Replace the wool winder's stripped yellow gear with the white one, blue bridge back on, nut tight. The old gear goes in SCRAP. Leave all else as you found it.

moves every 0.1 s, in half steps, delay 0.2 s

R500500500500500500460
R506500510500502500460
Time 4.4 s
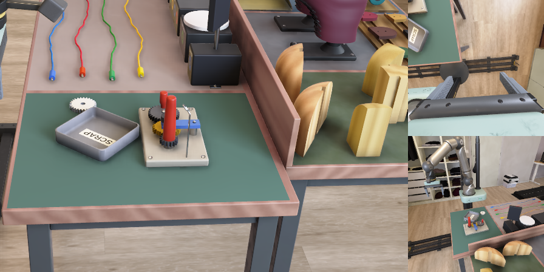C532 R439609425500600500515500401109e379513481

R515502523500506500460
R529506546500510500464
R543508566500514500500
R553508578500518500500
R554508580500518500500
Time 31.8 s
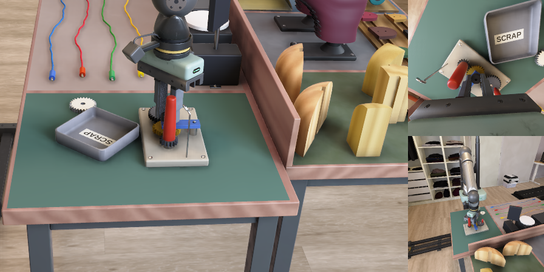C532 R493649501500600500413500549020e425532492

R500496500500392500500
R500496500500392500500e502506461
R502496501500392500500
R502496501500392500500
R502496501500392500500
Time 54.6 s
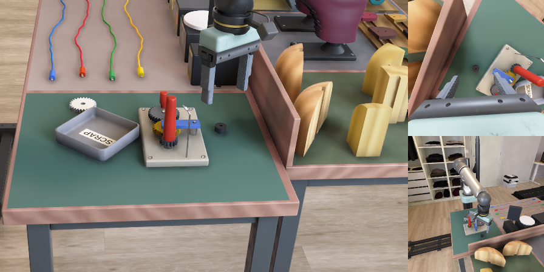C532 R518634511501600496422498437082e437547483

R453502461496530498500
R436526466496534498500
R433546478496536498500
R442560487496536498500
R462570495497532496500e501500507
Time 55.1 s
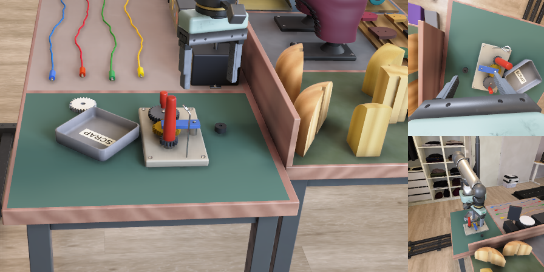C532 R507634503501600493408498461082e428537481

R481572497497528496500e517514506
R492556498498518499500e521518506
R499534502498506499500e515514505
R500516500
hold
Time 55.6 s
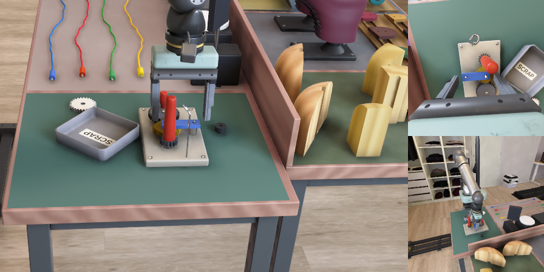C532 R500651502501600490401500485082e430539483

R500500500
R500500500500500500460
R500500500500500500460
R500500500500500500490
R500500500500500500490
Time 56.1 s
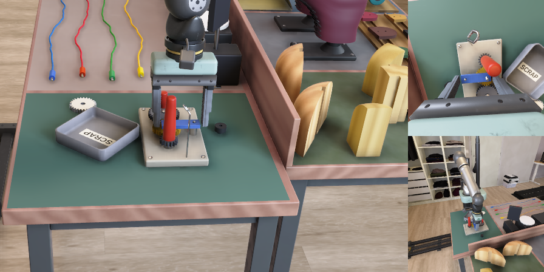C532 R499652502502599490401500485069e431539483

R500500500500500500490
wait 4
R500482500
R500458500
R498432504
R496420512
R488440534
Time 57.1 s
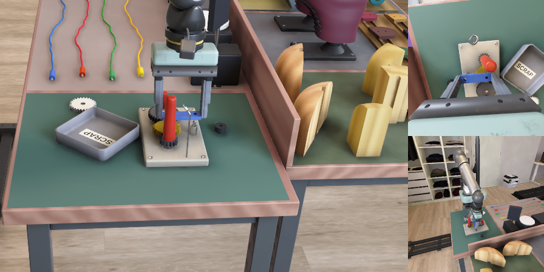C532 R499644502502599490401500485069e427535483

R478474558e488484521
R472508578e500496527
R469530585e510504534
R469544585
R470550579
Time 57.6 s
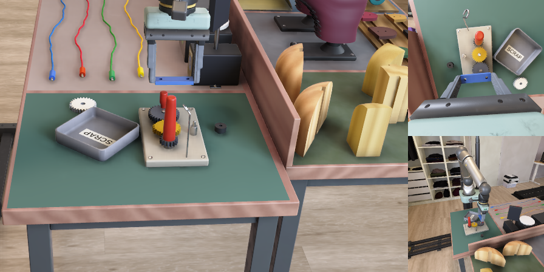C532 R493639519502599490401500485069e424532490

R477562560
R485570539
R493558519
R496536507
R499516502
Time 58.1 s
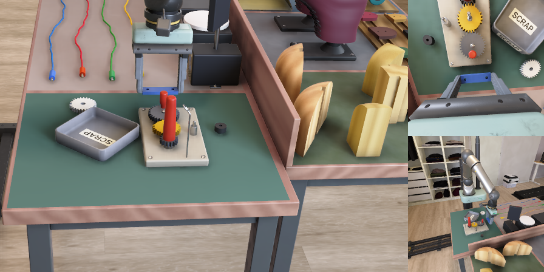C532 R488655533501599490401500485069e431538499

hold
R501500498
hold
hold
hold
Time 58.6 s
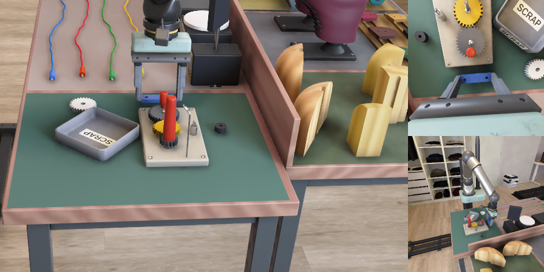C532 R488657533502599490401500485069e432539500

R500508500
R500516500
R500516500e509510496
R499512502
hold
R500504500500500500512
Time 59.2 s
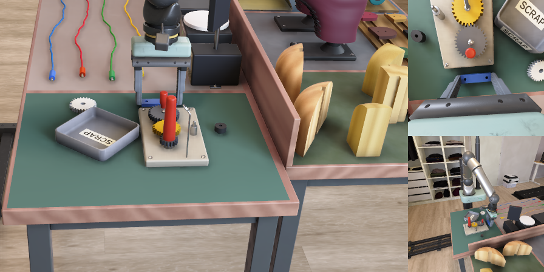C532 R488660533501599490401500485069e433540499

hold
hold
hold
hold
hold
R501482498
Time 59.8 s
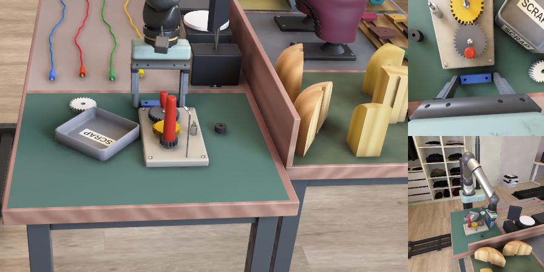C532 R488660533501599490401500485081e434541499

R501464494498500499480
R505456471496500500500
R510458445494500499500
R514470422492500498500
R515484411489500499500e489490468
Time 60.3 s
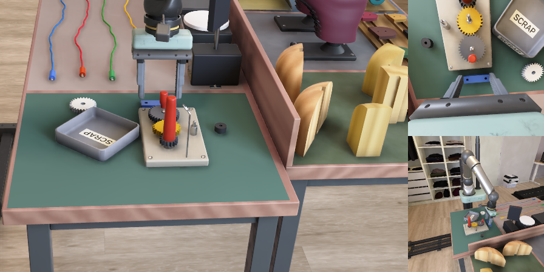C532 R489652527502599487401500485061e429536497

R516494410491500500500
R514496413492500498500
R511506434494500499500
R509516455496500500500
R504522478
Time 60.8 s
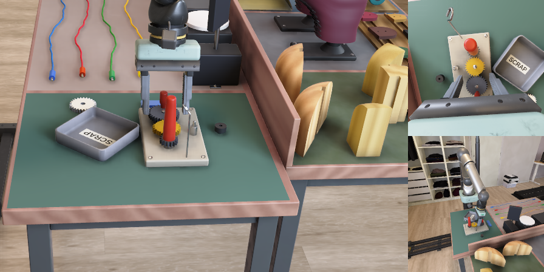C532 R493651503503598480401500485061e427534490

R501522494498500499500
R500514500
R500506500
hold
R499500502500500500460
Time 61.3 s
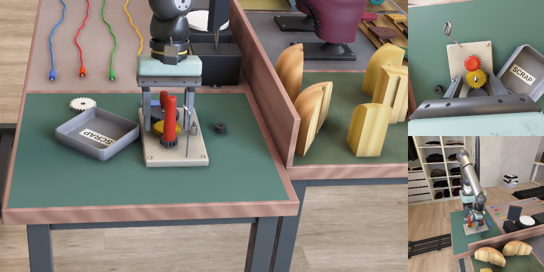C532 R493654501503598478401500485061e429536489

R501500503500500500460
R500500500500500500460
R500500500500500500490
R500500500500500500490
R500500500500500500490
hold
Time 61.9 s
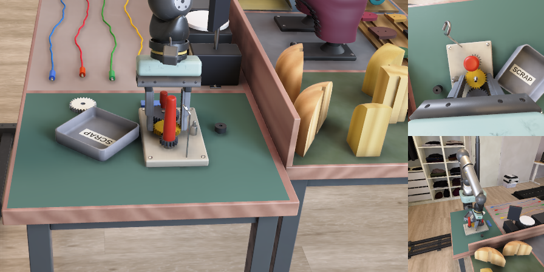C532 R493654501503598479401500485050e429536489

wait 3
R500486500
R500468500
R500446500e475478492
R496436500e466472492
R475452496e462470496
R453476497
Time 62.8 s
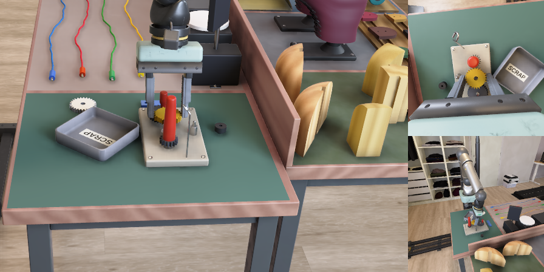C532 R492643501504598479401500485050e424532488

R433496496
R419508496
R414514493
R417516492
R432524493
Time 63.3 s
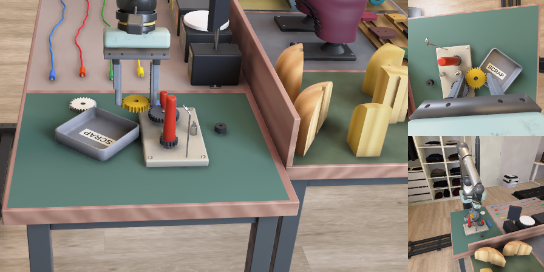C532 R472643499504598478401500485050e411523490

R451532496e495498497
R474532498
R491526500
R500514500
R502504501
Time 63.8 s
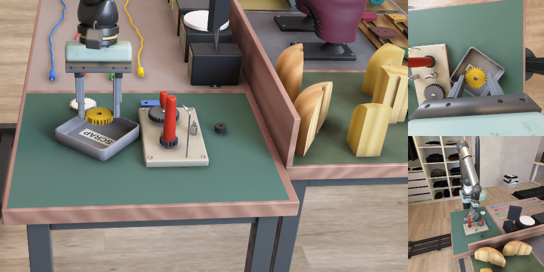C532 R463650499503598478401500485050e409522490

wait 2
R500500500
hold
R500502500
R500510500
R500522500
R498530499
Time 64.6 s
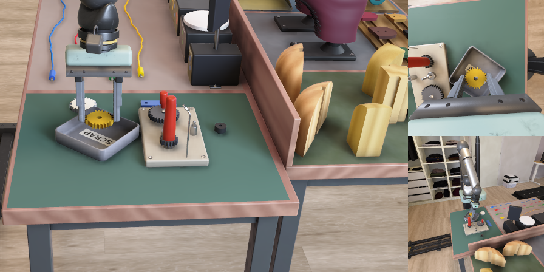C532 R463652499503598479401500485050e411522491

R498534499
R500526500
R500516500
hold
R500502500500500500510
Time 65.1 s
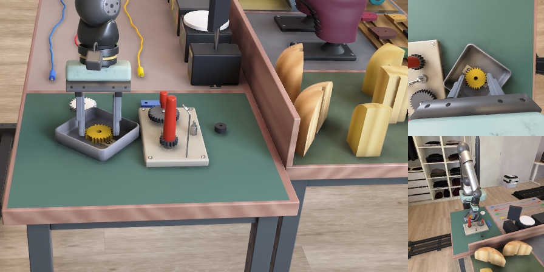C532 R463659499503598478401500485050e416526491

R500502500500500500507
hold
hold
hold
hold
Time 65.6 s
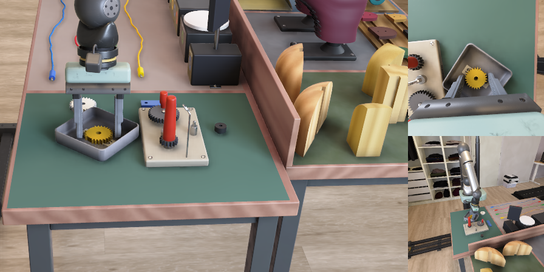C532 R463659499503598478401500485057e416526492

R500482500
R498464504
R490462524
R481470547500502500508
R472486569500504500500
R467502584500504500500e503500530
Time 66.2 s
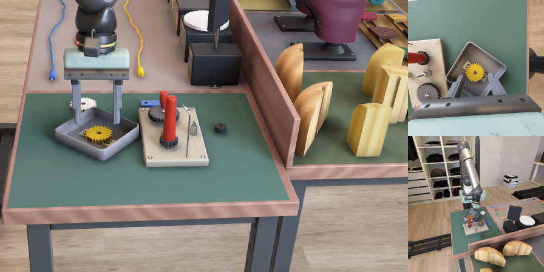C532 R461652504503598478401500486065e410522494

R466512586500504500500
R470512579
R478508558500502500500
R488504534
R493502514
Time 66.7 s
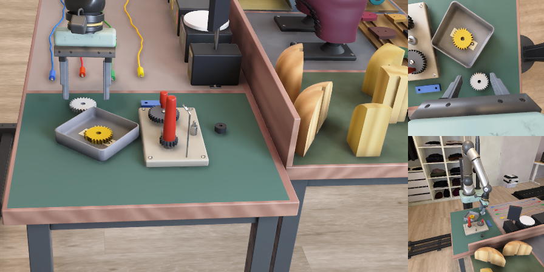C532 R453654525503597478401500489065e411523503

hold
R500500500
hold
hold
R498514499
R497526496
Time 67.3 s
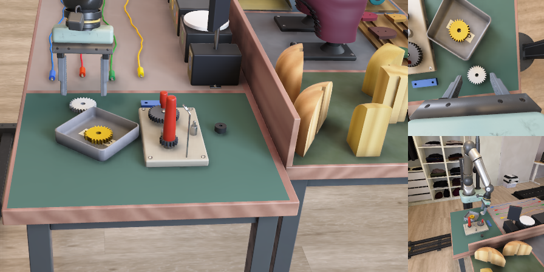C532 R452654526503598478401500489065e412523504

R497528496
R498524499
R500514500
hold
R500500500
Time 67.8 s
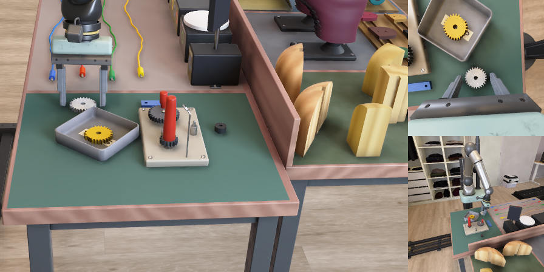C532 R451660526503598478401500489065e416526506

R500500500500502500460
R500500500500502500460
R500500500500500500460
R500500500500500500490
R500500500500500500490
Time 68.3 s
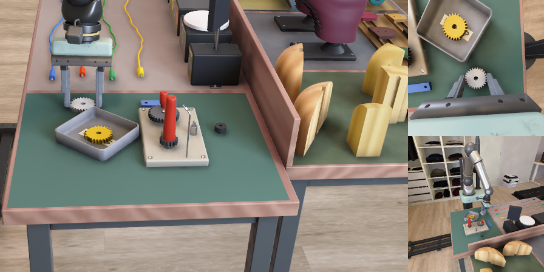C532 R451660526503598478401500490050e416526506

R500500500500500500490
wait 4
R500482500
R505464498500498500500
R522446487
R545440473e475484465
R564454461500498500500
R577476453
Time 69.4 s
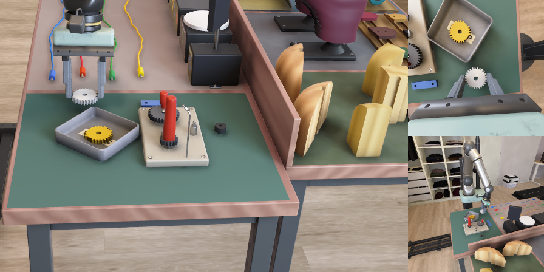C532 R455651524503598478401501489050e410522501

R582490452500498500500
R583492450500498500500
R583492450500496500500
R582490452e535526470
R576492455e532526471
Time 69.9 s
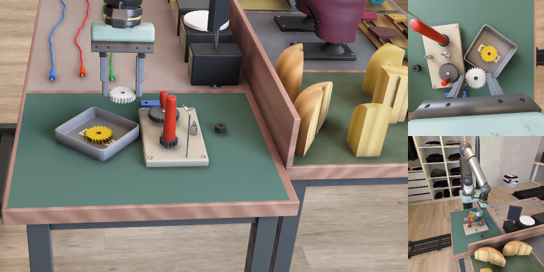C532 R476645511503598479401500487050e417526493

R566494461e529524478
R544502475498498499500
R521512488
R507510495
hold
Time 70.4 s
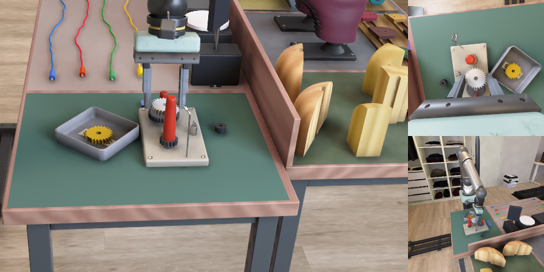C532 R493644501503598478401500485050e424532489

hold
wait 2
R499502502
R499508502
R500518500
R500528500
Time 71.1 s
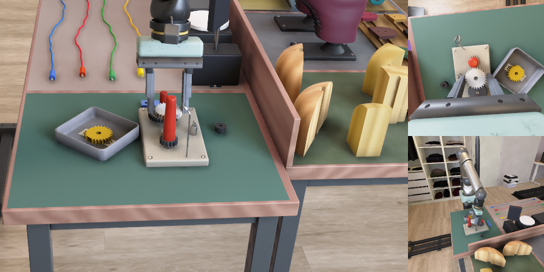C532 R493646501503598478401500485050e425533489

R499530502
R499528502
R501524498
R501518498
R500510500
